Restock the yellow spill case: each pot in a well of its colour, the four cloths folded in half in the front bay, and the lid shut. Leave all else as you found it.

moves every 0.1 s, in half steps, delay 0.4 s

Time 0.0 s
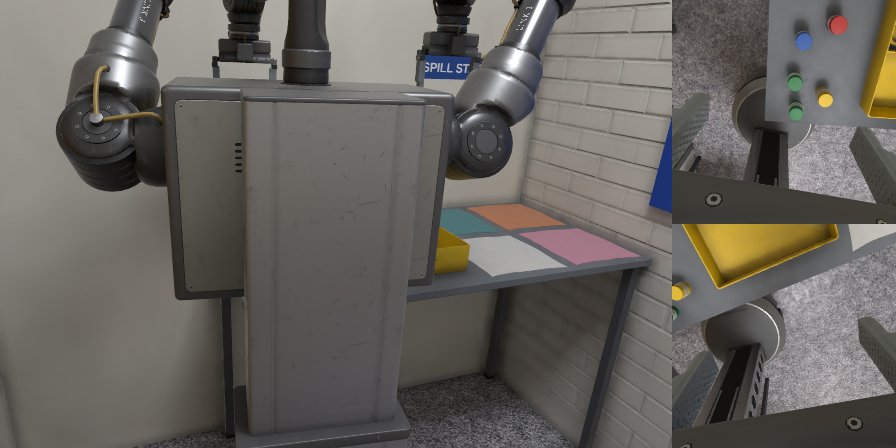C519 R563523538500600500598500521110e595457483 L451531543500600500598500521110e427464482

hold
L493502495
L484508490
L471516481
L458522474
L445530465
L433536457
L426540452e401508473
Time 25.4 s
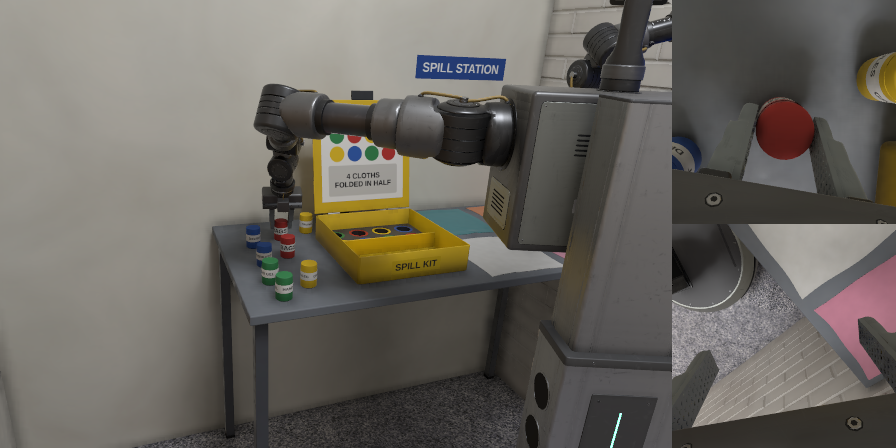C519 R654563563500600500511500599110e711473547 L466626600494594533598499518040e474533521

hold
hold
L501488496
L505474491
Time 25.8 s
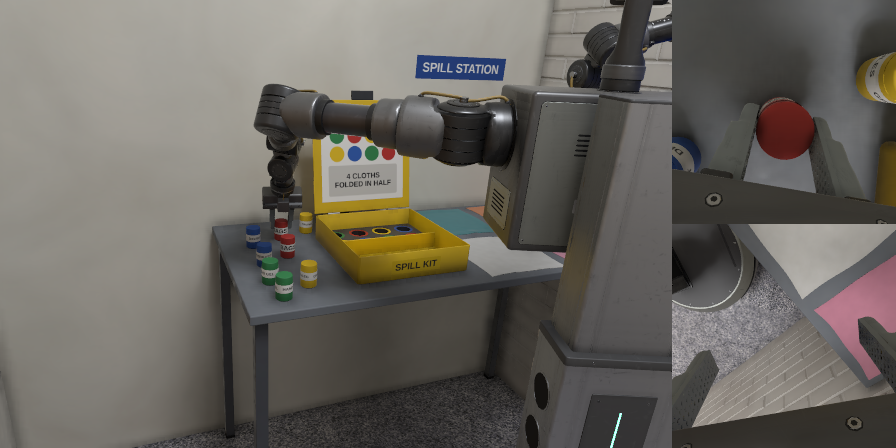C519 R654563563500600500511500599110e711473547 L466626600494594534598500518039e474533521

L507456486
L509446480
L511434476
L513430475
L524434475500502500500
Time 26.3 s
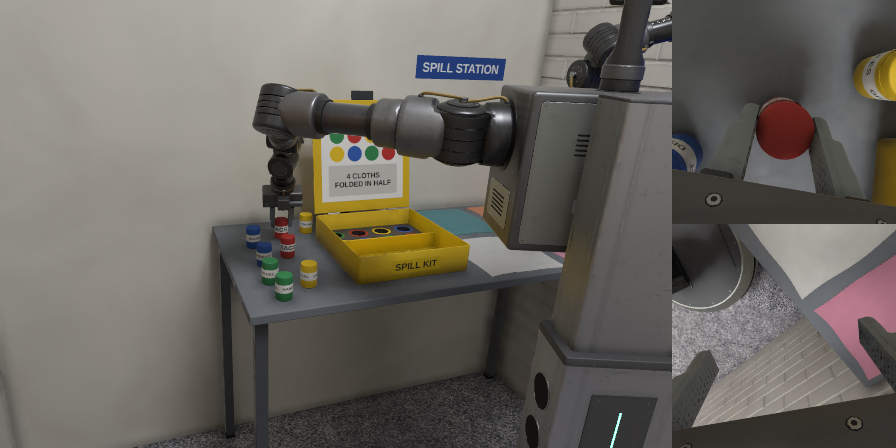C519 R654563563500600500511500599110e711473547 L467624600494594534598499518039e473533520

L538444471499504502500
L563460474497508501500e495484479
L582480479498510499500
L597492490498512499500
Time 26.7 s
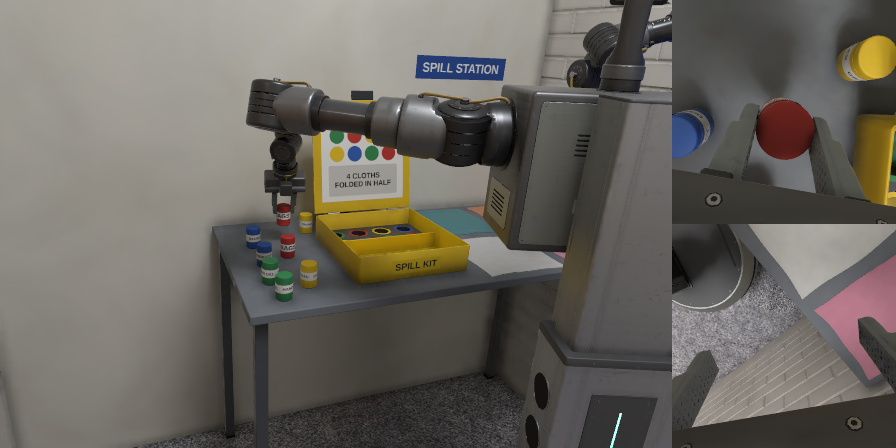C519 R654563563500600500511500599110e711473547 L469611595494594534598499518039e470529512

L600500504500512500500
L598500523500510500500
L594500534498508499500
L593500542498506499500e537476579
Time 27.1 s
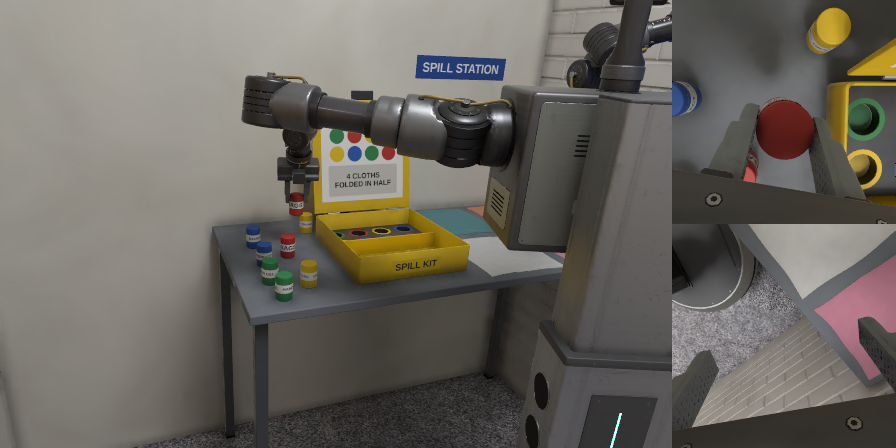C519 R654563562501600500511500599110e711474547 L481602590495594534599500514039e469527508

L591500543500506500500e540474576
L586502540501506498500
L575504534501506498500
L558514527500504500500
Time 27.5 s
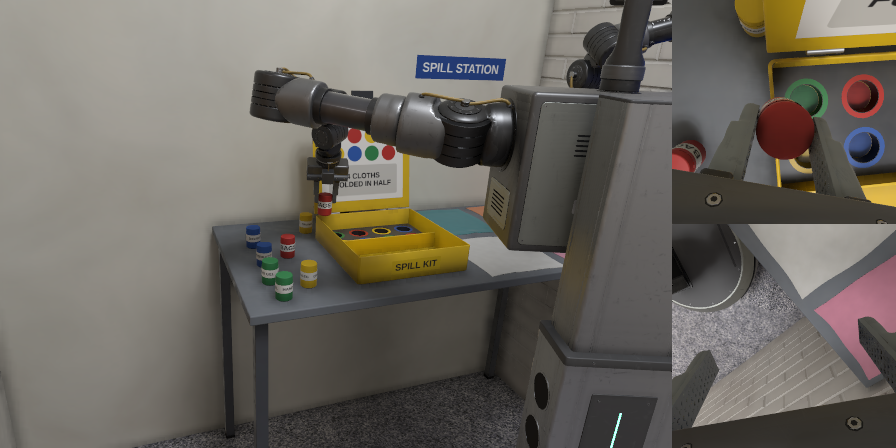C519 R654563563501600500511500599110e711473547 L501602593497594534600501507039e473524518

L541528521500504500500
L523538513
L509544503
L503546499
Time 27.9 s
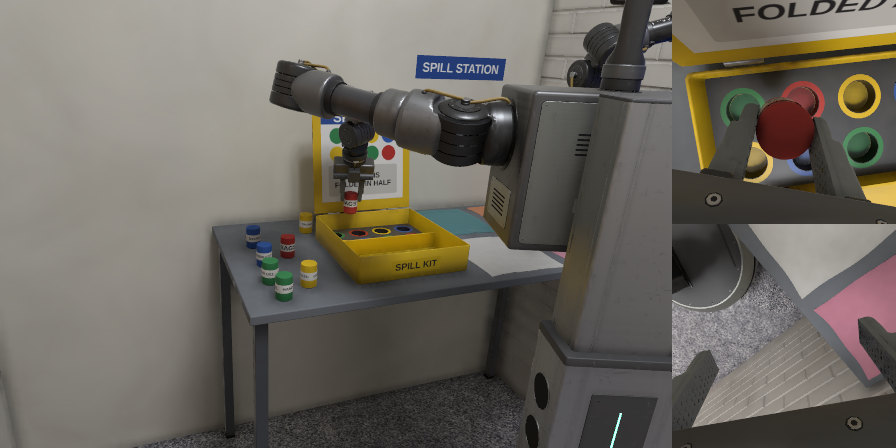C519 R654563563500600500511500599110e711473547 L519603601499594534600500502039e481521533

L500546500
L498540499
L500530500e501510503
L501516498
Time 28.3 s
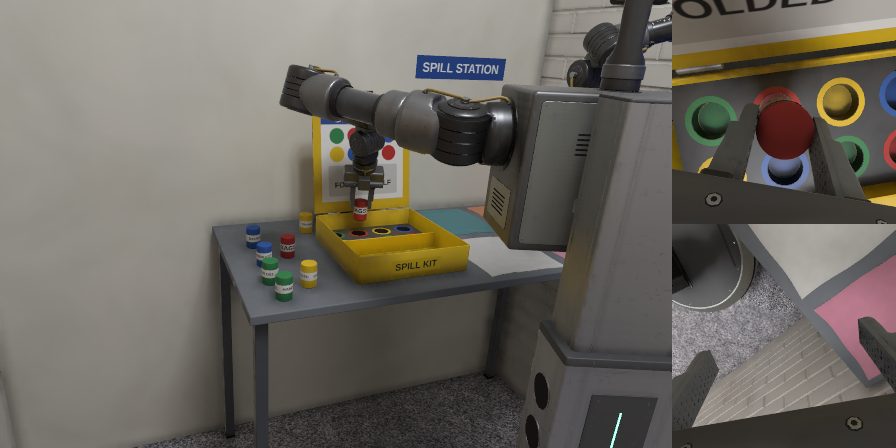C519 R654563563500600500511500599110e711473547 L525611604499594534600500501039e486524539

hold
hold
L500498500
L500500500
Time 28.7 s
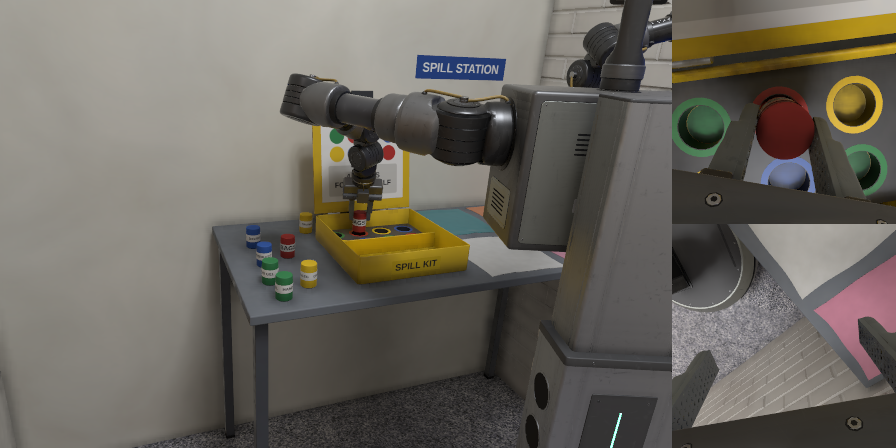C519 R654563563500600500511500599110e711473547 L525619604500594534600500501039e486528540

L499504502
L499510502
L499516502
L500518500
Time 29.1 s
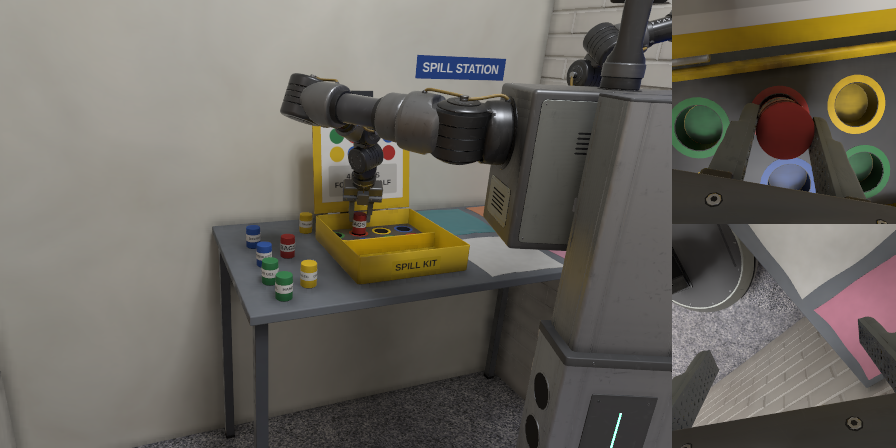C519 R654563563500600500511500599110e711473547 L525620604500594534600500501039e486528540

L500520500
L500516500
L501510498
hold
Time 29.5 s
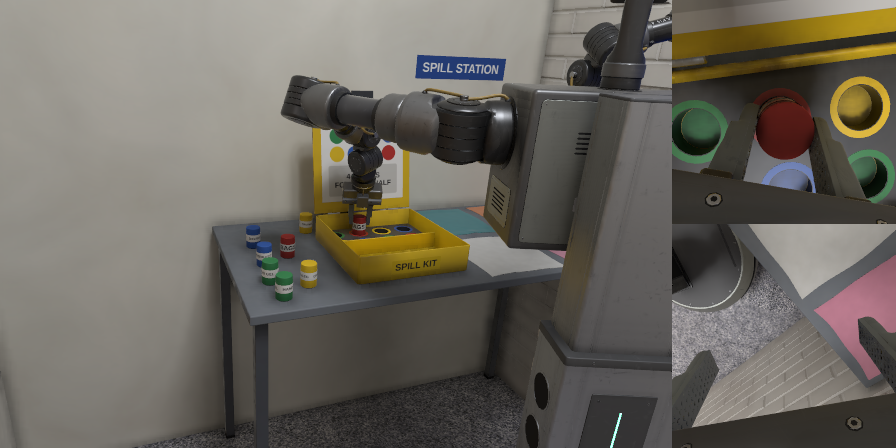C519 R654563563500600500511500599110e711473547 L524622604500594534600500501039e486529541

hold
L500500500
L500500500500500500515
hold
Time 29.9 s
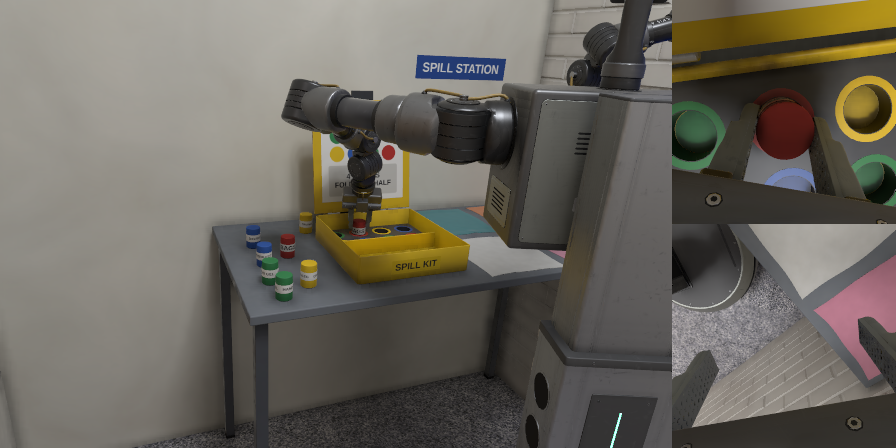C519 R654563563500600500511500599110e711473547 L524625604500594534600500501039e487531541

hold
hold
hold
hold
L501488498
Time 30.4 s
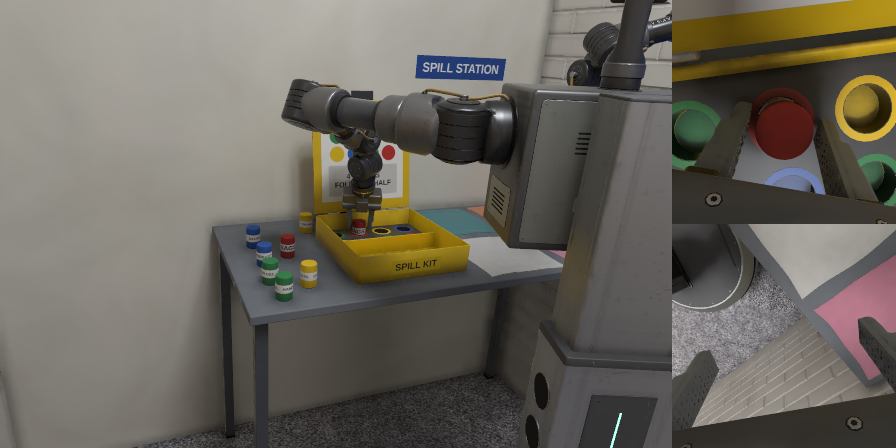C519 R654563563500600500511500599110e711473547 L524625604500594534600500501054e487531541

L501472496
L503454492
L504442489
L495428483e489458479
L482424479
L453442472500496500500
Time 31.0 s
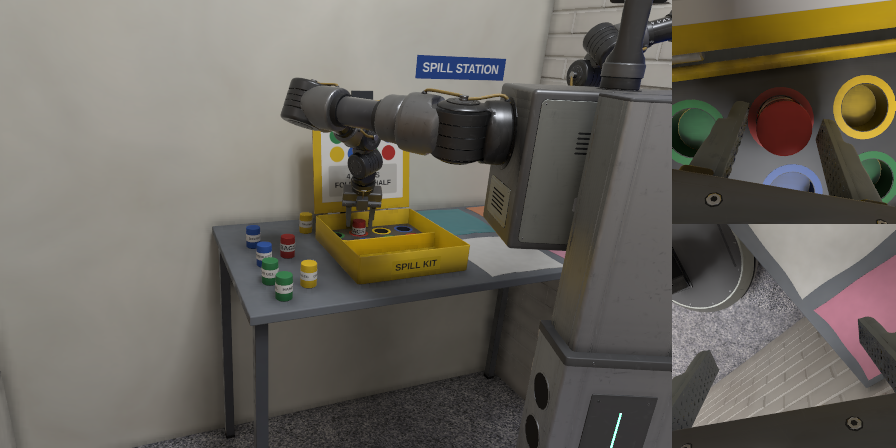C519 R654563563500600500511500599110e711473547 L524623604500594534600500501054e486530541

L424466468500492500500
L408490467500492500500
L403498467500492500500
L403502467500492500500
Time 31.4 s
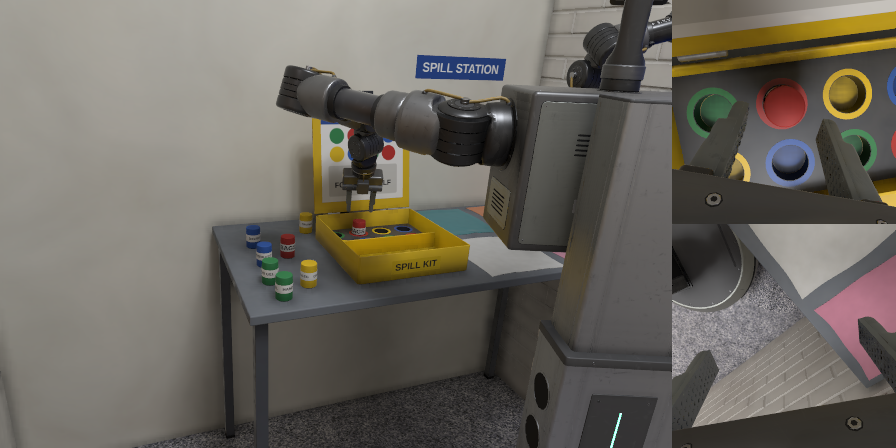C519 R654564563500600500511500599110e711474547 L523609600500594534600500501054e483523536

L403502467500492500500e471510432
L403502467499492502500e476514438
L403502467500492500500e481516442
L402504466500492500500
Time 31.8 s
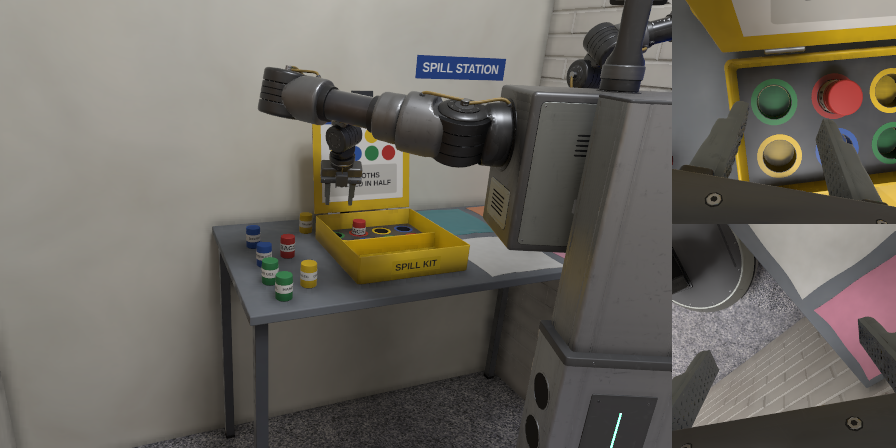C519 R654563563500600500511500599110e711473547 L506605594498594534600500506054e474524521

L403502467500492500500
L403502467499492502500
L405502470499492502500
L412508472500492500500
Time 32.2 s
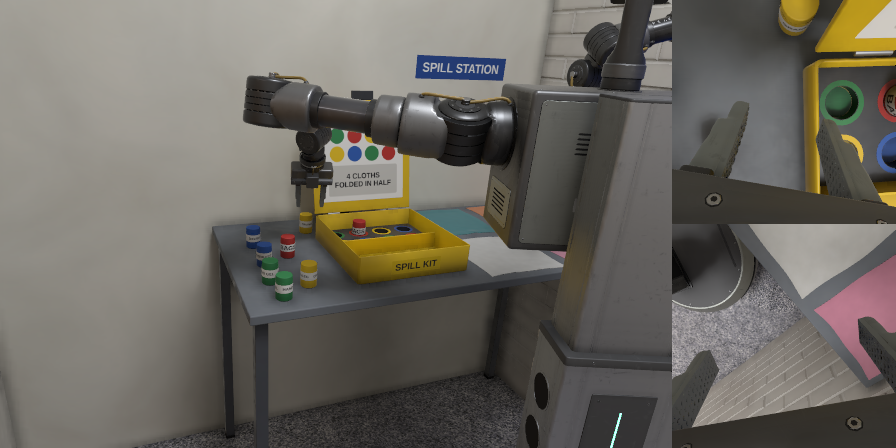C519 R654563563500600500511500599110e711473547 L485605587496594534599500512054e469527508

L421516478500492500500
L436526488
L455536501501496503500
L475546510
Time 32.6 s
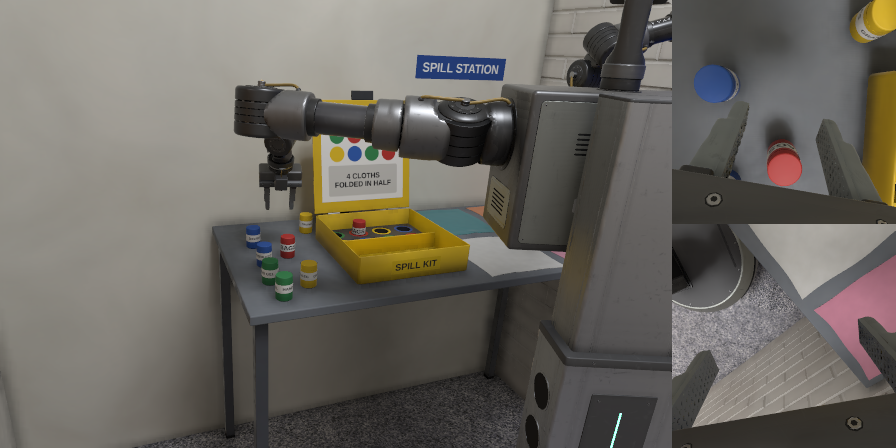C519 R654563563500600500511500599110e711473547 L464606581494594534599500517054e466531498

L486550514
L494552517500500500500
L496550518
L496542516
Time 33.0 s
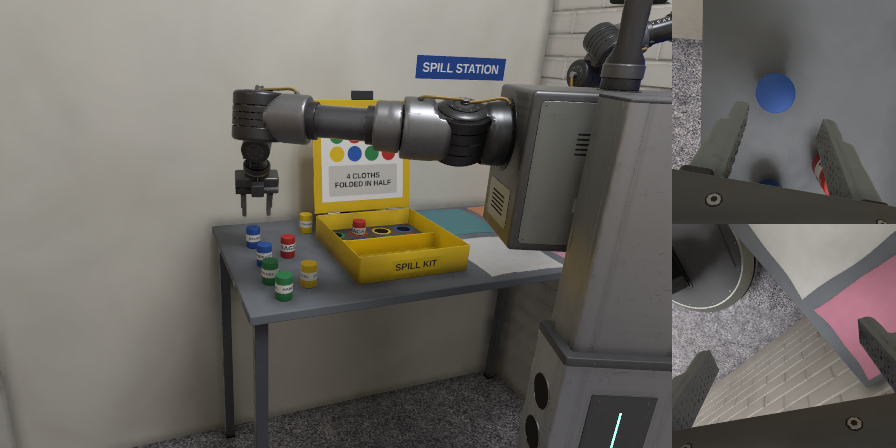C519 R654563562500600500511500599110e711473547 L451611579493594534598500521054e466533497

L498530512
L500516506
hold
hold
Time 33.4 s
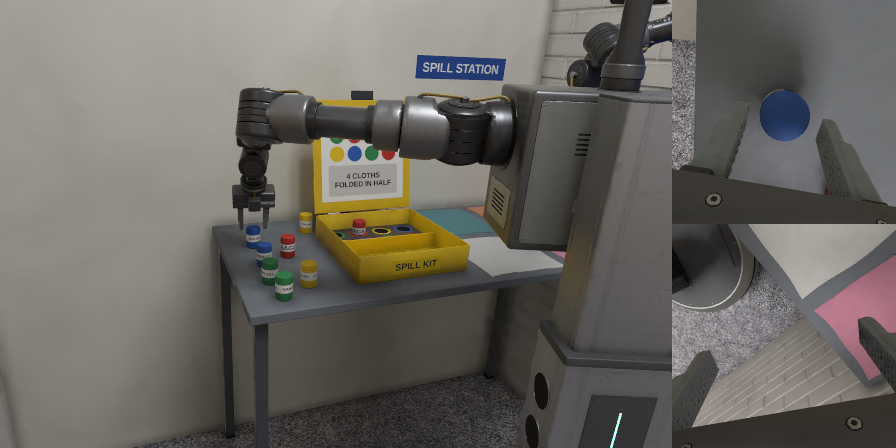C519 R654563563500600500511500599110e711473547 L449622582493594533598500522054e467534503

hold
hold
L500500500500500500497
hold
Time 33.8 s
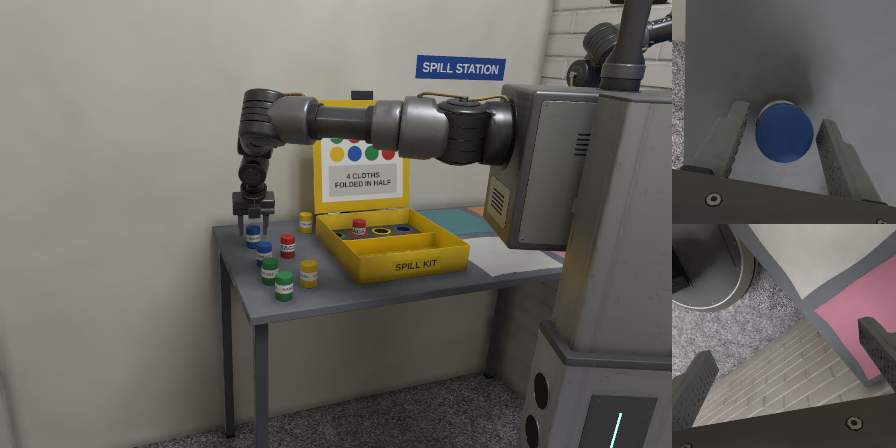C519 R654563563500600500511500599110e711473547 L448626584493594533598500522054e468535506

hold
L501500498500500500497
L501500498500500500497
L500500500500500500497
L500498500500500500497
L500498500500500500497
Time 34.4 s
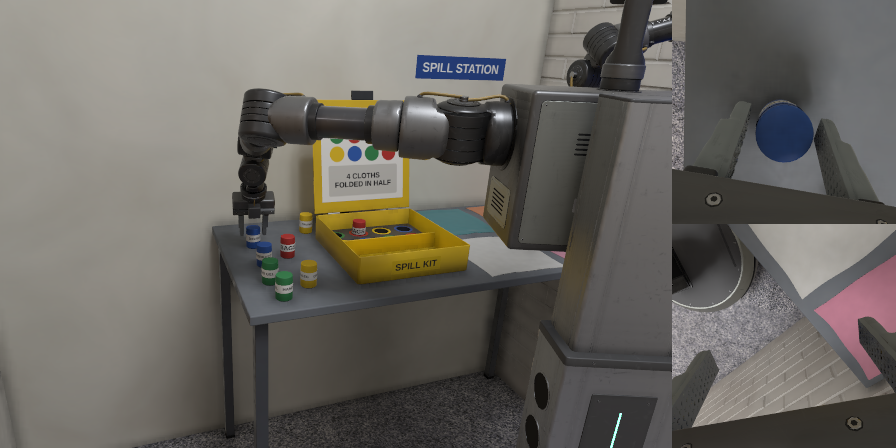C519 R654563563500600500511500599110e711473547 L448626584493594534598500522051e468535506

L500498500500500500497
L500500500500500500497
L502500501500500500497
L502500501500500500497
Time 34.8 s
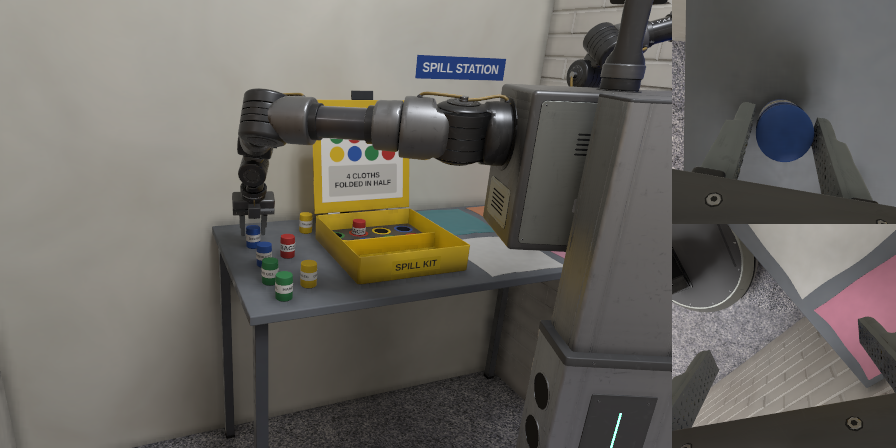C519 R654563563500600500511500599110e711473547 L448626584493594534598500522045e468535506

L500500500500500500497
hold
L500500500500500500497
hold
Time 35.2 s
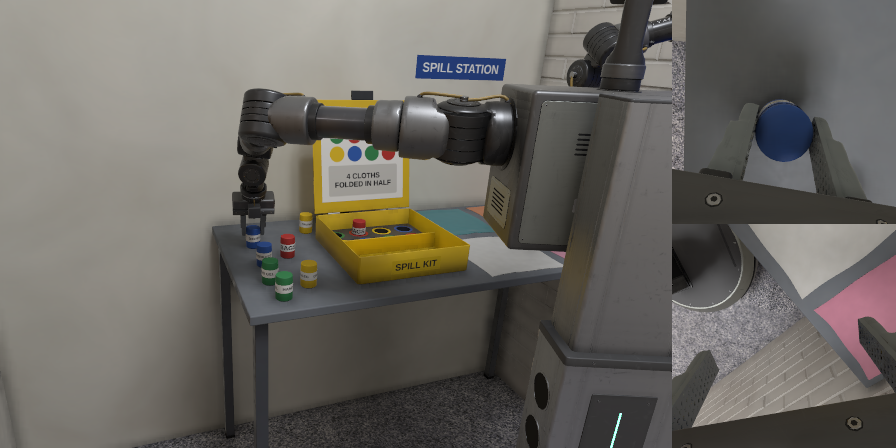C519 R654563563500600500511500599110e711473547 L448626584493594534598500522040e468535506

L500500500500500500497
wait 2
L501488498
L503472497
L505454493
L505440491
L506430489
L512426491
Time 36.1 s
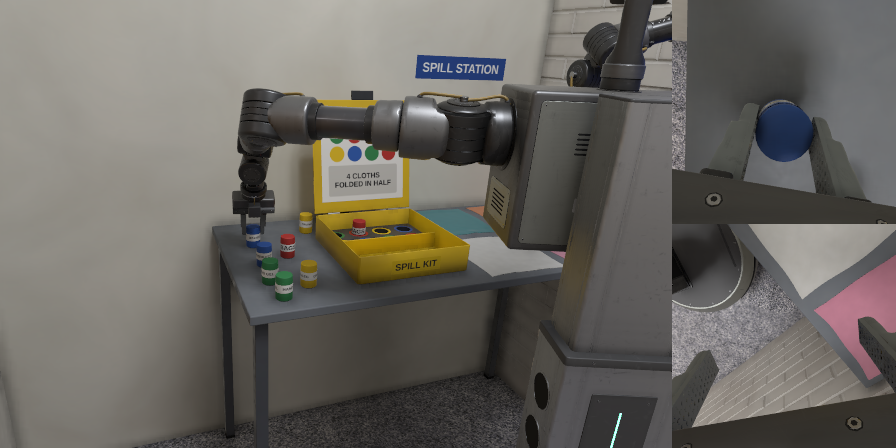C519 R654563563500600500511500599110e711473547 L448624583493594533598500522039e468535505

L529432496500502500500
L553446500500504500500
L578468509500506500500
L593486514500506500500
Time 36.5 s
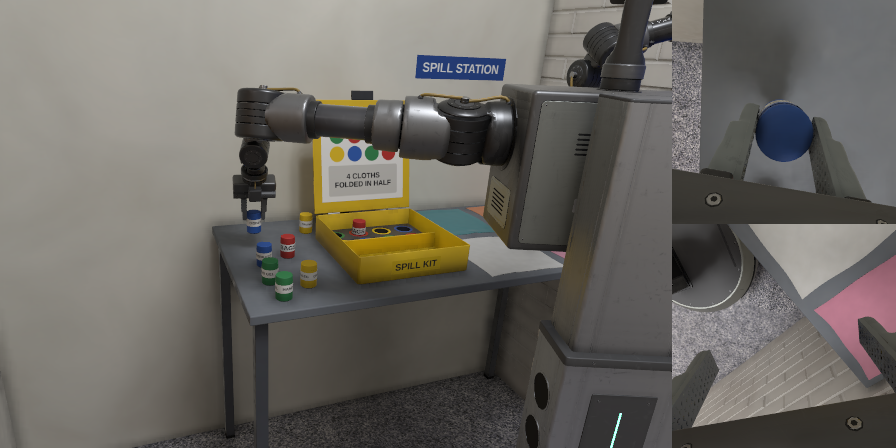C519 R654563563500600500511500599110e711473547 L449612581493594534598500522039e467533500

L600498517498508499500
L601500515498508499500
L603500516500508500500e509484533
L602500518500508500500e511478540
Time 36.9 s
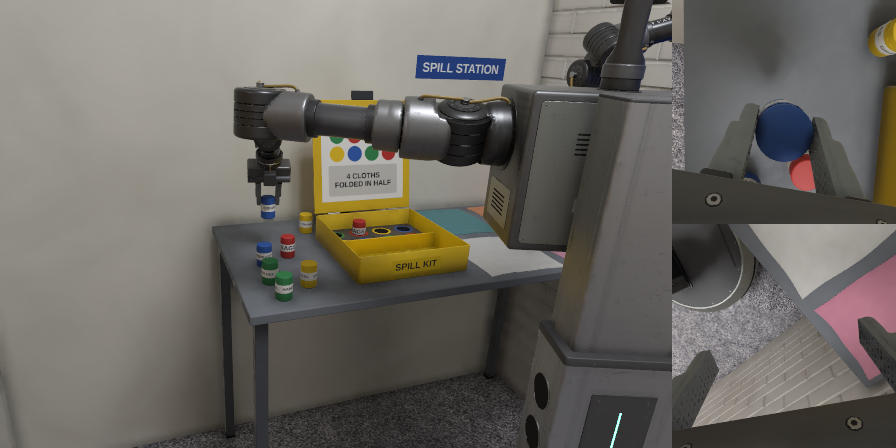C519 R654563562501600500511500599110e711473547 L462602582493594534598500519039e466531498

L601498522501508498500
L599500525499508497500
L597500533500506500500
L595500538500506500500
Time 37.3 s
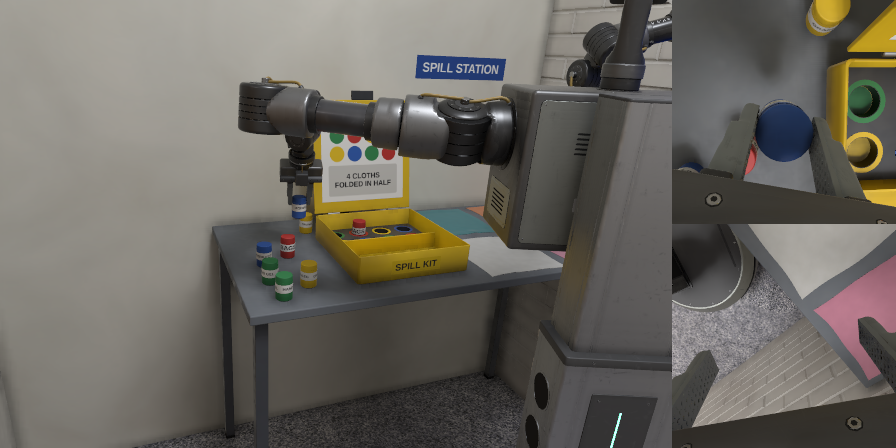C519 R654563563501600500511500599110e711473547 L483602585495594534599501513039e467529504

L595498543500506500500
L593498544501506498500
L592498546501506498500e550482580
L590500545e556482580
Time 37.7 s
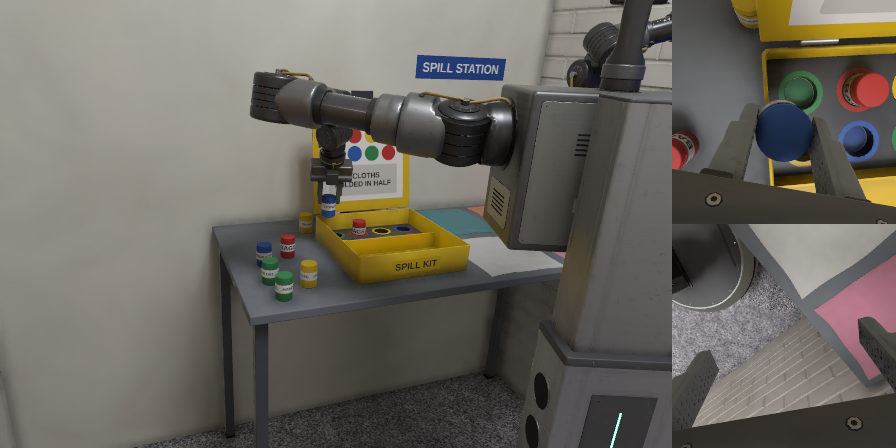C519 R654563563501600500511500599110e711473547 L503602591496594534600501509039e472525516

L590498545500504500500e559486577
L592498546500506500500e565490574
L592498546500506500500e570492572
L593500544500506500500e570494566
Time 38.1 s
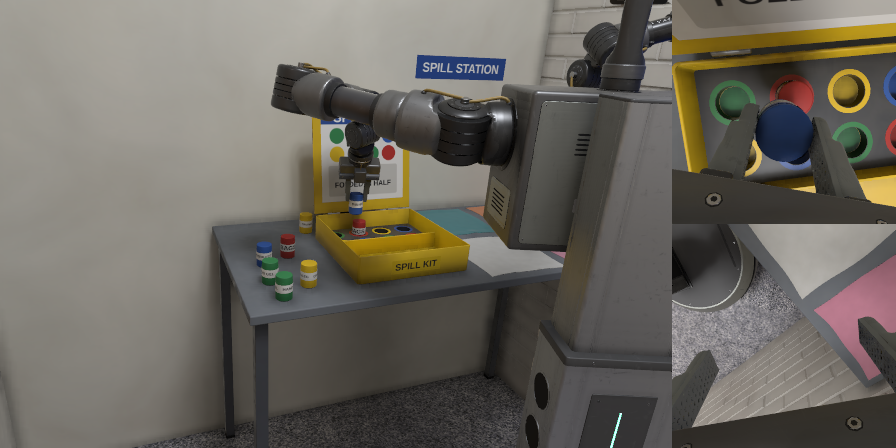C519 R654563563501600500511500599110e711473547 L523602600499594534600500504039e481522533

L587500542e570496559
L579502539500504500500e566500552
L561512531500504500500e552504538
L543526522
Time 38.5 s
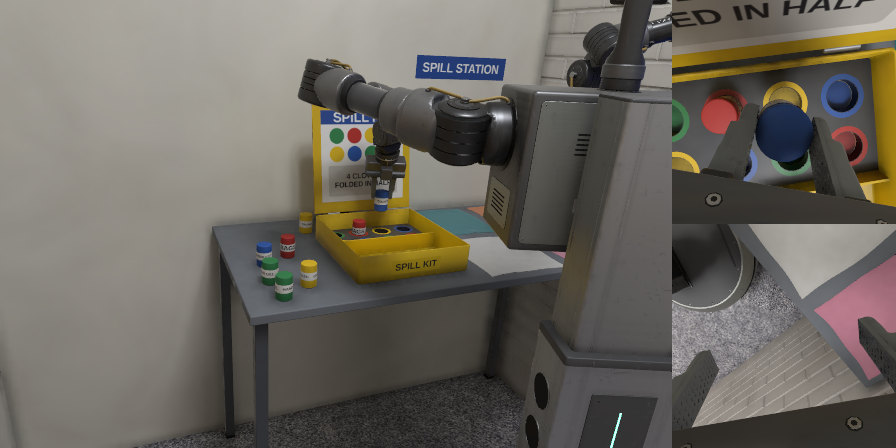C519 R654563563501600500511500599110e711473547 L542602609499594534600500501039e495520549

L525536513
L511544504
L504548501
L500548500
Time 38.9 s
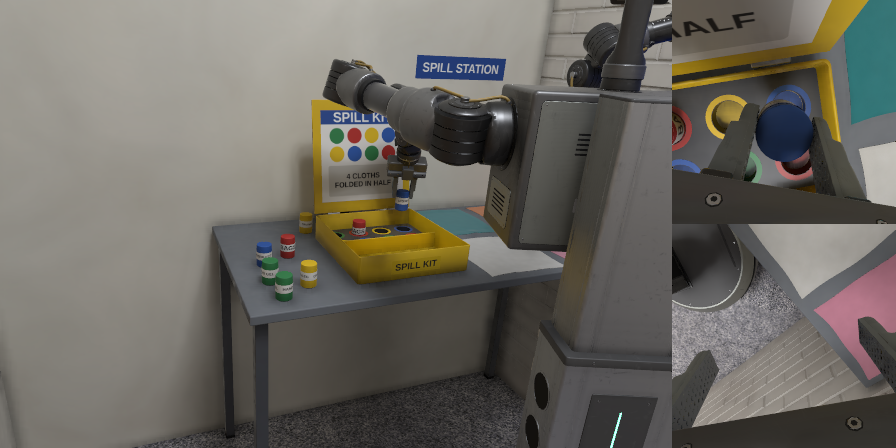C519 R654564563500600500511500599110e711473547 L558604616500594534600500498039e509520559

L500540500
L500532500
L501518498
hold
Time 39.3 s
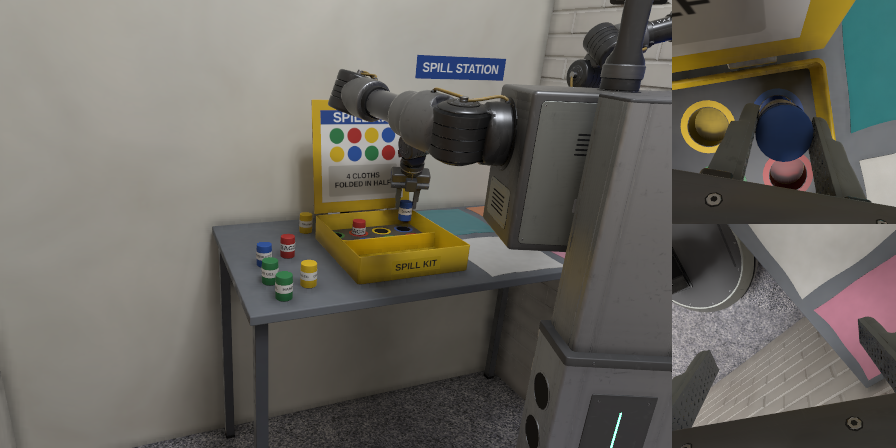C519 R654563563500600500511500599110e711473547 L560614618500594534600500498039e513525563

hold
L500498500
hold
hold
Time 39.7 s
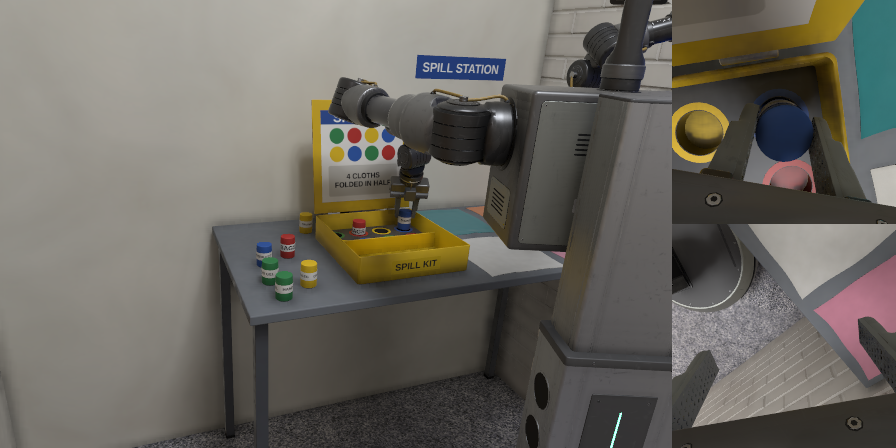C519 R654563563500600500511500599110e711473547 L560620618500594534600500498039e513530563

L499504502
L497510501
L498516499500502500500
L500518500
L500518500
L501516498
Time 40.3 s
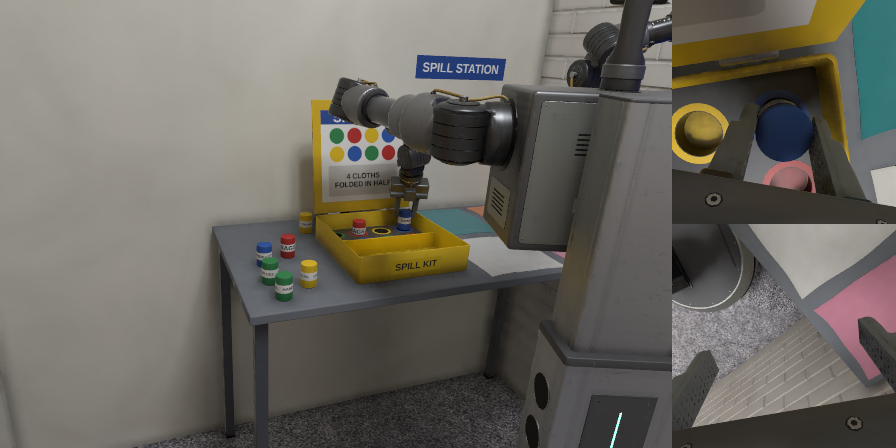C519 R654563563500600500511500599110e711473547 L560620618500594534600500498039e513530563

L501510498e503500503
hold
hold
hold
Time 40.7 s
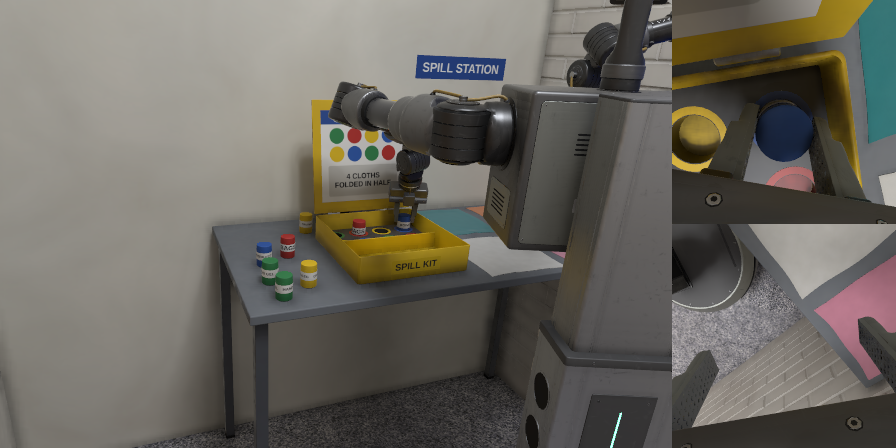C519 R654563563500600500511500599110e711473547 L560624618501594534600500497039e513533563

L500500500500500500508
hold
hold
hold
hold
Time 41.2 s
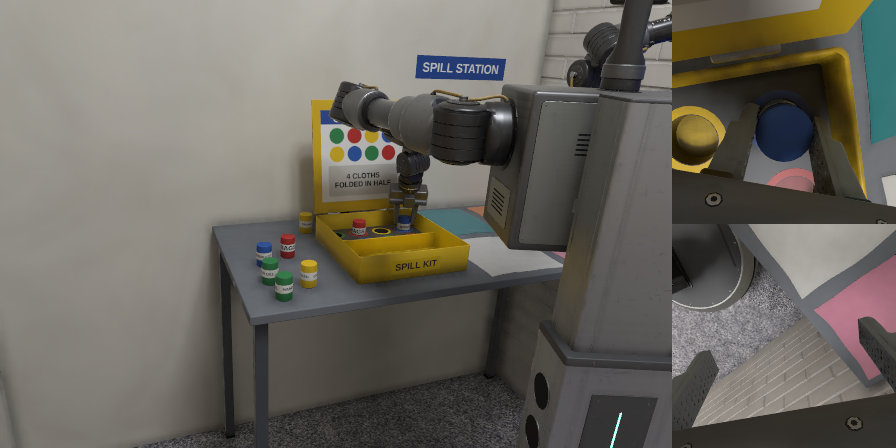C519 R654563563500600500511500599110e711473547 L560625618501594534600500497039e514533563

hold
L501486498
L502470494
L503450491
L502436488
L492424482
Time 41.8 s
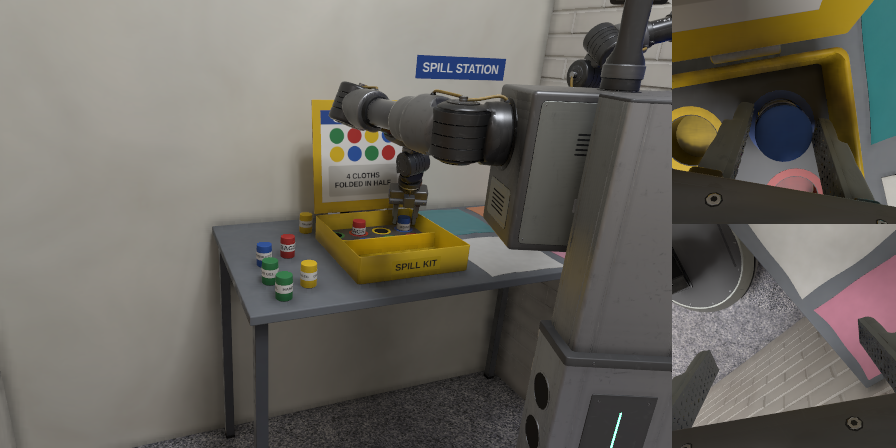C519 R654563563500600500511500599110e711473547 L560625618501594534600500497047e514533563

L475424474500502500500e467448473
L449440465503508499500
L424464458505514498500
L410484455506514496500
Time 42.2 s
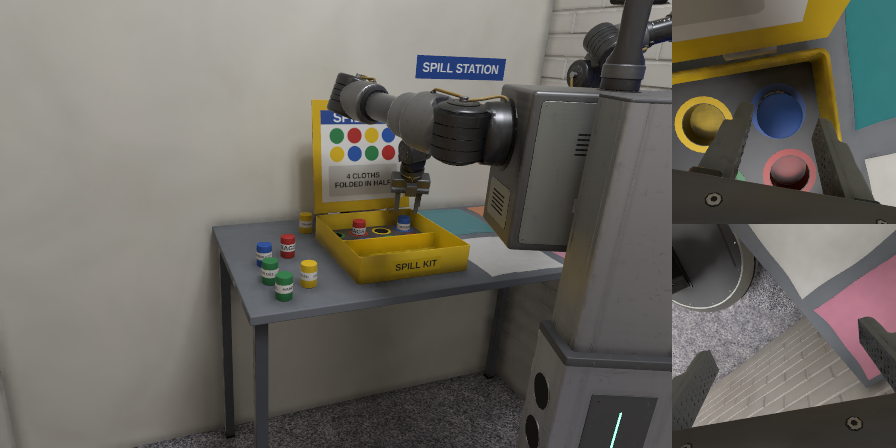C519 R654563563500600500511500599110e711473547 L560614616501594534600500497047e512527562

L404492455503514497500
L406496455503514497500
L407496456505516498500e423514400
L407494456505516498500e430514394
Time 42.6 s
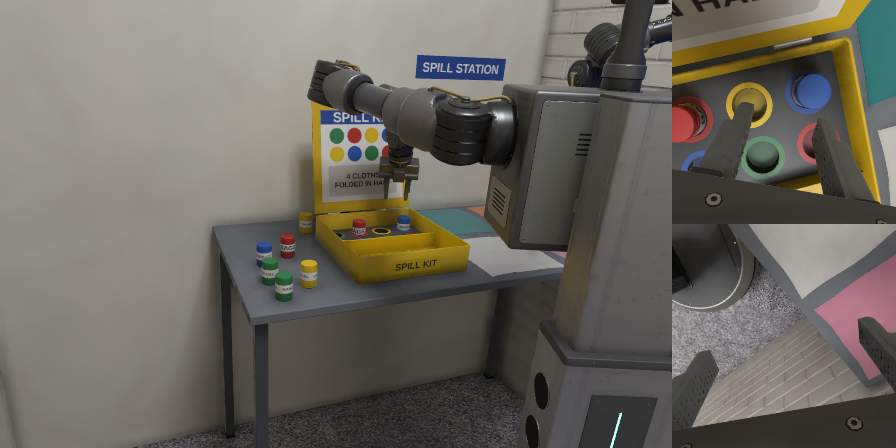C519 R654563563500600500511500599110e711473547 L548603608504593537600499490047e500520553

L406494455505514498500e442514396
L404496455503514497500e450520397
L404494459505514498500
L403494467505516498500
